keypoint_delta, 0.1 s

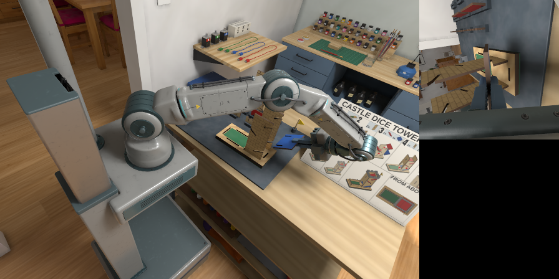R 390 614 628, -63 53 56, 40 85 -36, 5. Base. Camera 754, 6 71 70, 100 -9 0

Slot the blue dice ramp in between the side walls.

R475518478498496499493489503 B500500500
